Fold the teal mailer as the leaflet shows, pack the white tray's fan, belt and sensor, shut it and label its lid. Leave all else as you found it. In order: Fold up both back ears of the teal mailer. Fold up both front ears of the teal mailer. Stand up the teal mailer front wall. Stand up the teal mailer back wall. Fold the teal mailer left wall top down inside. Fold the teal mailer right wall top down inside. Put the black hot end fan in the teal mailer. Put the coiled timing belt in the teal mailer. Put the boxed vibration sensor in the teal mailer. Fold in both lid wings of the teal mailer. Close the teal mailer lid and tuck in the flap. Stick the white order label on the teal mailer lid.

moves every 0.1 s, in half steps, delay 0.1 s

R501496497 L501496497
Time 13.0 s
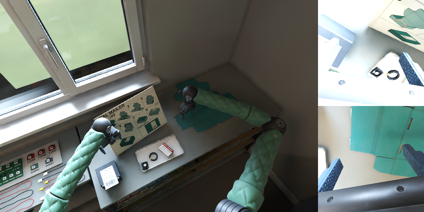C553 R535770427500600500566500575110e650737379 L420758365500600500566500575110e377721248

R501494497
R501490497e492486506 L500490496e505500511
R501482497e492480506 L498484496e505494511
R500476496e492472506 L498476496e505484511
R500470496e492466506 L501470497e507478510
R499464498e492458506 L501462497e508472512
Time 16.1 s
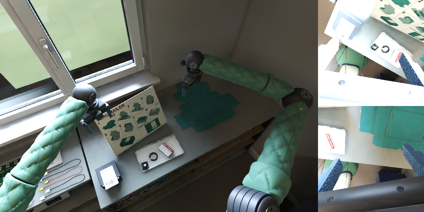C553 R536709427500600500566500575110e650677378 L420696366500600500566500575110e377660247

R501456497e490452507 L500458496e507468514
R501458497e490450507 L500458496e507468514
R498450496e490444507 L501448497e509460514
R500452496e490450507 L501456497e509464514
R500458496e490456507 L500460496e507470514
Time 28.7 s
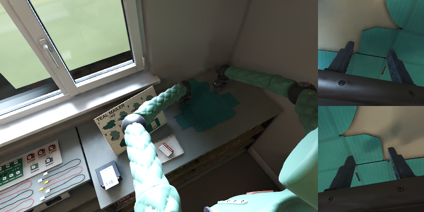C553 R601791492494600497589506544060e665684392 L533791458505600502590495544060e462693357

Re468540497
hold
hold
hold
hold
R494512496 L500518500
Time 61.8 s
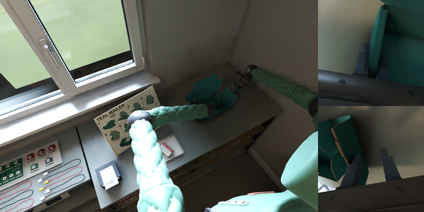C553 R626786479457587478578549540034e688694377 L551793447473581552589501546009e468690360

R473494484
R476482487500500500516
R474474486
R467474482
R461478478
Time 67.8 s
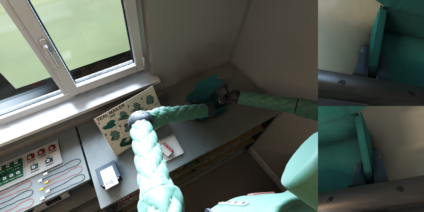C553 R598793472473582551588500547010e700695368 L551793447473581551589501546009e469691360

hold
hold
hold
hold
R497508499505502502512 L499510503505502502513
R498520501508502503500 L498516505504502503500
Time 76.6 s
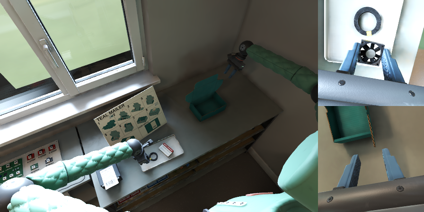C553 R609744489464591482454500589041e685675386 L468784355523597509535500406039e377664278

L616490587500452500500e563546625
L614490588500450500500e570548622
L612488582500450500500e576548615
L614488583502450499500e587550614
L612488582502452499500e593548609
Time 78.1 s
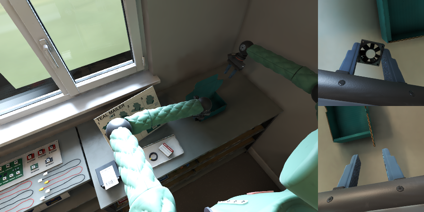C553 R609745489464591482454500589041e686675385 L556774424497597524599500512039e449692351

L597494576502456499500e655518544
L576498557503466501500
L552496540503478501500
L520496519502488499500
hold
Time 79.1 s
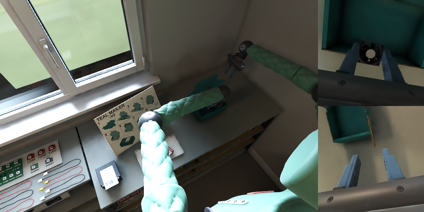C553 R609744489464591482454500589041e686675385 L578774442489597522589500546039e480695361

L494542510
L489564514e541530494
L486570518e543532493
L487564515e543530493
L492546511
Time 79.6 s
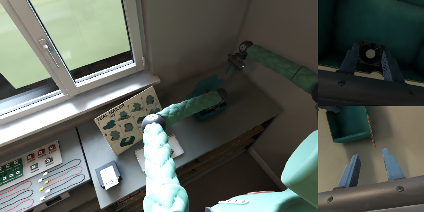C553 R609745489464591482454500589041e685675385 L577786446489597521589500546039e484700360

L496532506
L495524503501500502510
L496512502
hold
hold
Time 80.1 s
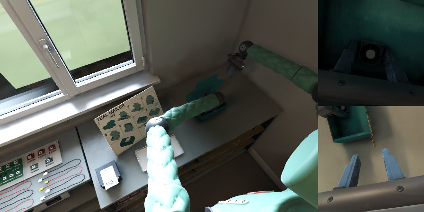C553 R609745489464591482454500589041e686675385 L576795448488597522589501546049e488704358

hold
hold
hold
L498496496
hold
L496494497
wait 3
L502468490
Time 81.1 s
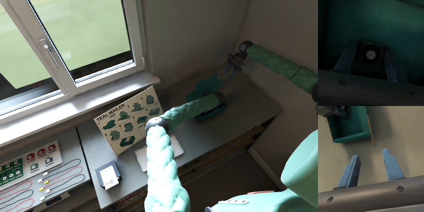C553 R609745489464591482454500589041e685675385 L575795448488597522589500546049e488704358

L505436482
L509400476e485462516
L504388465499500498523e475454516
L464410442e435468502
L416454416e395492479
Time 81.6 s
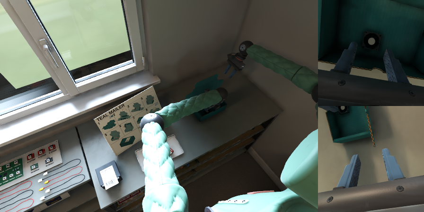C553 R609745489464591482454500589041e686675385 L577778444489597522589500546050e481696360

L384486400e373506460
L379496398e373506451
L376502397498502501500e376506443
L377504399e382506436
L379504398e384498431
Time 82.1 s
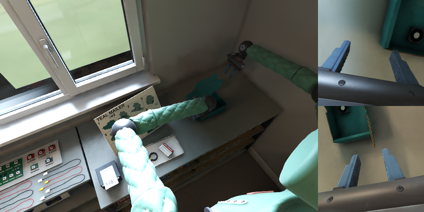C553 R609745489464591482454500589041e686675385 L551772420489597522589499545072e447694349

L379506398e387496425
L376504397e388492418
L376506397e391490410
L377506399e396486405
L375506398e398482396
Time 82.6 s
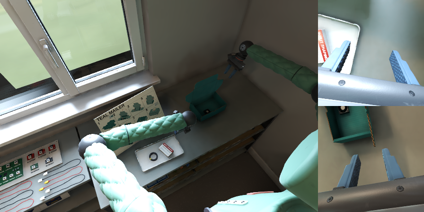C553 R609745489464591482454500589041e685675385 L523773397489597522589500545072e415692328

L379504398e404478390
L383506401500502500500e413474386
L384508404e421472384
L396512414e434474392
L427528439498500501500
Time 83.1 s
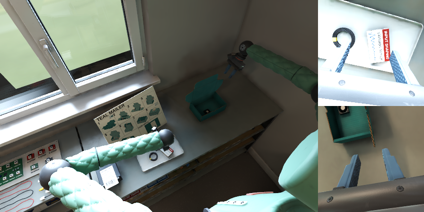C553 R609744489464591482454500589041e685675385 L490775368490597522590499544072e390685296

L466540470
L489530490
L496510497
hold
hold
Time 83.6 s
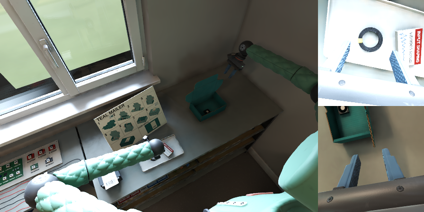C553 R609745489464591481454500589041e685676386 L480782360489597522590500544072e385685285

hold
hold
L501500497
hold
hold
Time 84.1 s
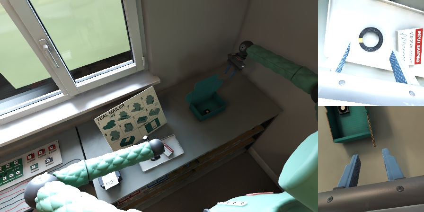C553 R609744489464591482454500589041e685675386 L480782360489597522590500544072e385685285

hold
hold
L499518498500498500500
L497538499
L496548502500498500500e513522514
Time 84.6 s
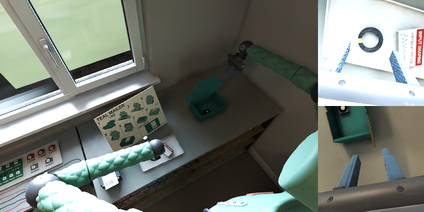C553 R609744489464591482454500589041e685675386 L480785360489597521589500545072e385686285

L495542504e514518516
L497536504502498499500e513518514
L497528504
L496514502
hold
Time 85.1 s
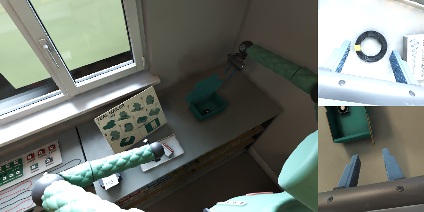C553 R609745489464591482454500589041e685676386 L479795361489597522589500546072e387691287

hold
L499498498500500500480
L499498498
hold
hold
L499498498500500500497
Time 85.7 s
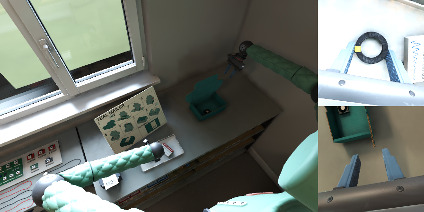C553 R609745489464591482454500589041e685676386 L479795361489597522589500546054e388691287

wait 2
L499470498
L503442501
L519424517e504476527
L541426536e520482557
L566446566e544498590
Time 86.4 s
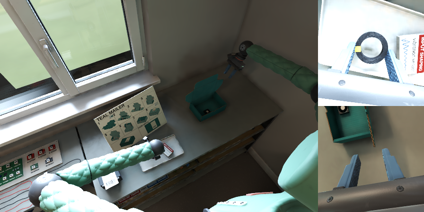C553 R609744489464591482454500589041e685675386 L480786363489597522589500546054e387687288

L585470586e567516610
L596486596e581526617
L599490597e588526613
L595488594e590520606
L594486593e594516602
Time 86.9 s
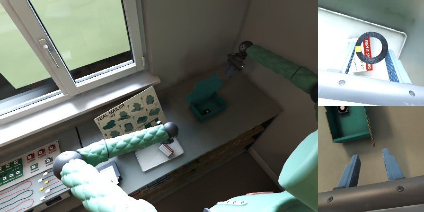C553 R609745489464591481454500589041e685675386 L501778385489597521589500546054e402690313

L592486592e597514594
L593486594e602514589
L596486596e610512588
L594488593e611510581
L593486594e614506574
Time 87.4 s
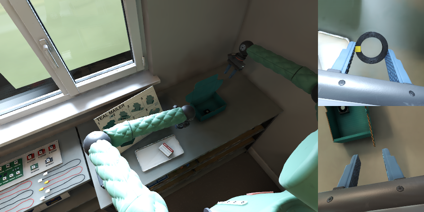C553 R609745489464591482454500589041e685675385 L526776410489597521589500546054e426693336

L593488595e621506569
L593490594e625504565
L593492594e633504561
L592494592e636506553
L585496586e633506544
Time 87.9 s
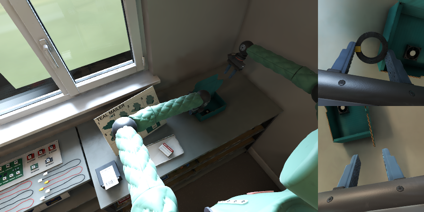C553 R609745489464591482454500589041e686675385 L550774436489597521589501546054e454692354

L566498566e612504531
L543498544
L516498519
hold
L495498498
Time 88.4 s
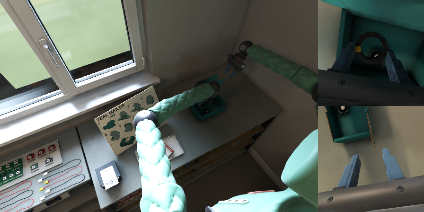C553 R609745489464591481454500589041e685675385 L566774452489597521589500546054e475692361

hold
L500504500
L496530506
L493562512
L487582515
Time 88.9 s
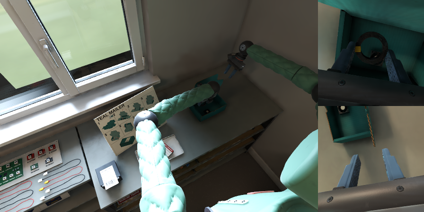C553 R609745489464591482454500589041e686675385 L565776453489597522589500546054e476693361

L488582517e557538493
L488564512
L493538508503502501511
L496518502
L497504499500500500500
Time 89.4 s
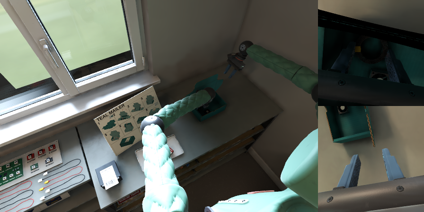C553 R609745489464591482454500589041e686675385 L563794457489597521589500546054e483701358

hold
L498496496
hold
hold
hold
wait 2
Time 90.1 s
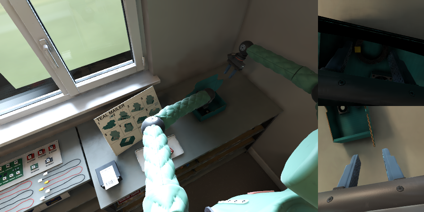C553 R609745489464591482454500589041e685675385 L563796457489597521589500546065e483702358

L496494497
hold
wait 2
L503470492
L506440484
L509406478e487464515
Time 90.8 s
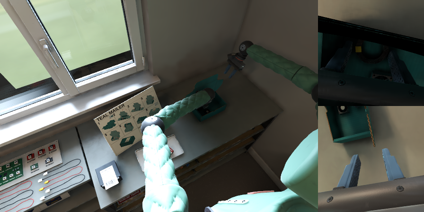C553 R609745489464591482454500589041e685675385 L562794456489597521589500546065e482701358

L507394468500500500506e478458515
L478410444500496500500e447470500
L446444413500492500500e416490482
L418476391500488500500e394506463
L408492384500486500500e393512455
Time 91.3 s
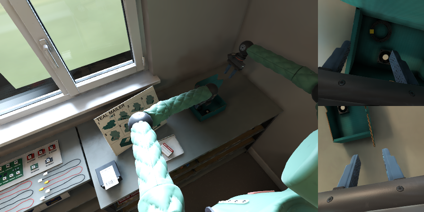C553 R609745489464591482454500589041e685675385 L559773445488597522588500548071e465692358

L404504381498486501500e396516447
L406506381497486499500e400516443
L405504379497486499500e401512436
L404504381498486501500e403510431
L404506381498486501500e409510428
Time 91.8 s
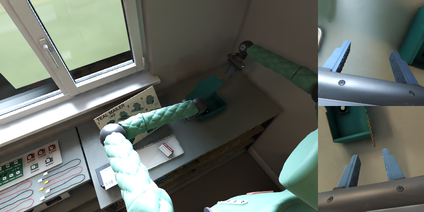C553 R609745489464591482454500589041e686675385 L536773415486597520581500558071e435694343

L404510380498486501500e408508422
L406508381500486500500e413506417
L405506383500486500500e414500412
L413510391498486501500e425500416
L420518401498488501500e437500422
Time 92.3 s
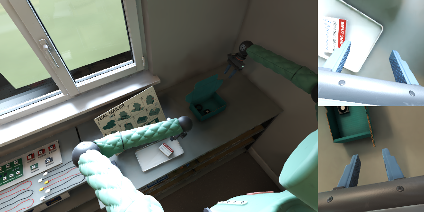C553 R609744489464591482454500589041e685675385 L513774385484597519574499567071e410695320

L449530433
L473538466498496501500
L491526491
hold
L499500498
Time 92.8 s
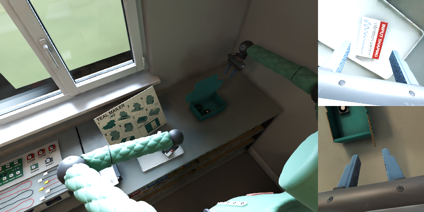C553 R609744489464591482454500589041e685675386 L501781370482597517570501572071e401697307

hold
hold
hold
hold
L499500498
